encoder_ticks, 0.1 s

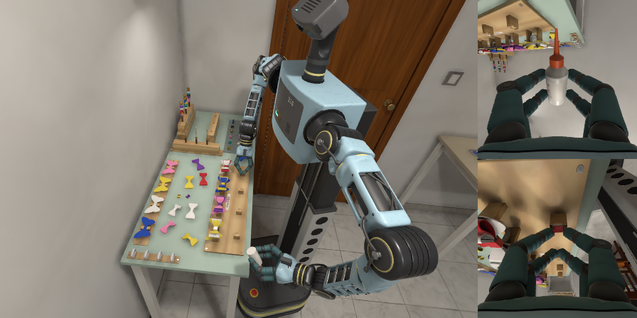R joints -40 73 -33 121 -148 23 70, 167 -238 58, 14 39 -91, -95 32 -1, 12, tips 18 -12 132, 19 16 132, -19 7 130, -19 -7 130. L joints 17 86 -103 107 -124 -56 75, 254 289 168, 71 -64 -31, 67 74 0, 27, tips 19 21 131, 19 -23 131, -19 -22 131, -19 21 131. Torso joints 887. Base. Camera 459 689 963, -21 -73 -65, -97 22 7
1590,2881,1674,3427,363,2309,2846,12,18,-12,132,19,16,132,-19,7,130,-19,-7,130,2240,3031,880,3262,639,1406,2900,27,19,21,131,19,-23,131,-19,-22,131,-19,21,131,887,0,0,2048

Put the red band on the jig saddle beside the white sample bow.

1591,2880,1673,3426,363,2308,2845,16,18,-15,132,19,19,132,-19,10,130,-19,-10,130,2240,3031,880,3262,639,1406,2900,12,19,15,130,19,-15,129,-19,-16,129,-19,15,130,887,0,0,2048
